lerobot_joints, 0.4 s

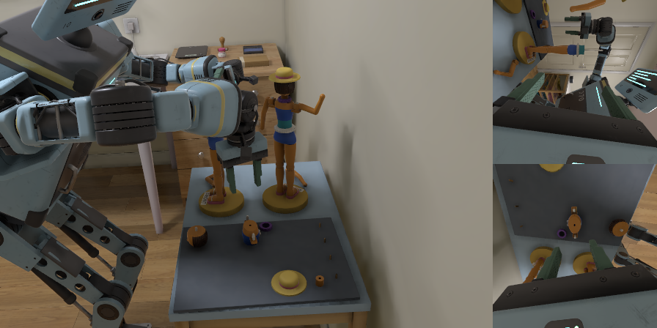R joints 139 33 -116 100 103 -70 128, 530 -155 174, 3 4 -100, -91 -41 -4, 54. L joints 53 61 -22 97 149 -81 -6, 442 271 243, -12 -99 -6, -22 -4 97, 110. Torso joints 354. Base. Camera 595 -1066 741, -6 87 -49, 100 4 -5
{"right_j1.pos": 139.3, "right_j2.pos": 32.6, "right_j3.pos": -115.7, "right_j4.pos": 99.8, "right_j5.pos": 102.8, "right_j6.pos": -69.9, "right_j7.pos": 127.7, "right_grip.pos": 49, "left_j1.pos": 53.3, "left_j2.pos": 61.2, "left_j3.pos": -22.1, "left_j4.pos": 96.7, "left_j5.pos": 149.3, "left_j6.pos": -80.6, "left_j7.pos": -6.1, "left_grip.pos": 100, "t1.pos": 354.2, "forward.pos": 0.0, "left.pos": 0.0, "turn_left.pos": 0.0}

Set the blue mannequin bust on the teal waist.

{"right_j1.pos": 132.8, "right_j2.pos": 29.7, "right_j3.pos": -120.4, "right_j4.pos": 94.8, "right_j5.pos": 98.8, "right_j6.pos": -65.6, "right_j7.pos": 136.5, "right_grip.pos": 49, "left_j1.pos": 53.2, "left_j2.pos": 61.2, "left_j3.pos": -22.1, "left_j4.pos": 96.7, "left_j5.pos": 149.3, "left_j6.pos": -80.6, "left_j7.pos": -6.1, "left_grip.pos": 100, "t1.pos": 354.1, "forward.pos": 0.0, "left.pos": 0.0, "turn_left.pos": 0.0}
